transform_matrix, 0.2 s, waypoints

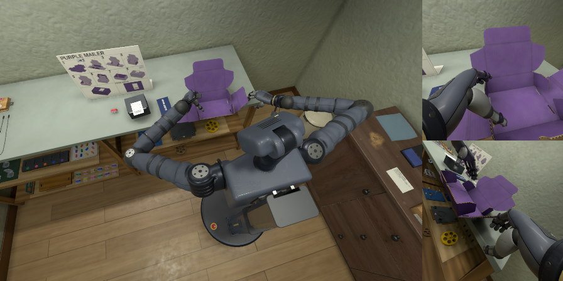R 505 -201 868, 34 28 -90, 70 57 44, 44, tips 15 17 124, 20 76 125, 4 76 125, -12 77 121, -27 79 109. L 576 116 903, 11 -57 -82, -99 -7 -9, 96, tips 15 12 123, 21 -106 124, 4 -106 125, -13 -107 122, -28 -104 103. Base. Camera -113 254 1810, 42 -14 -90, -27 -96 2
right matrix: -0.635 0.695 0.337 0.505 0.773 0.572 0.276 -0.201 -0.001 0.435 -0.900 0.868; gripper: 0.044; thumb: 0.015 0.017 0.124; index: 0.020 0.076 0.125; middle: 0.004 0.076 0.125; ring: -0.012 0.077 0.121; little: -0.027 0.079 0.109
left matrix: 0.006 -0.994 0.111 0.576 -0.820 -0.068 -0.568 0.116 0.572 -0.088 -0.816 0.903; gripper: 0.096; thumb: 0.015 0.012 0.123; index: 0.021 -0.106 0.124; middle: 0.004 -0.106 0.125; ring: -0.013 -0.107 0.122; little: -0.028 -0.104 0.103
base: 0.000 0.000 0.000

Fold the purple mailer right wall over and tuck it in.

right matrix: -0.635 0.695 0.337 0.504 0.773 0.572 0.276 -0.201 -0.001 0.435 -0.900 0.869; index: 0.021 0.076 0.126
left matrix: 0.005 -0.994 0.111 0.576 -0.820 -0.068 -0.568 0.116 0.572 -0.088 -0.816 0.903; index: 0.021 -0.106 0.125; middle: 0.003 -0.107 0.126; little: -0.028 -0.105 0.102
